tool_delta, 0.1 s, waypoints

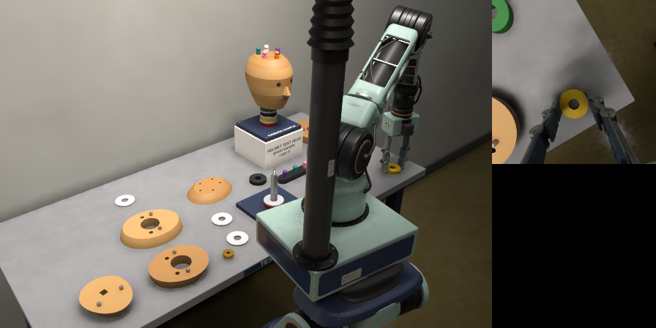R 472 826 1401, 0 100 0, 94 0 34, 50. Base. Camera 851, -1 50 86, 100 1 0

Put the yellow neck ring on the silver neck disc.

R502495490500499501494 B500500500
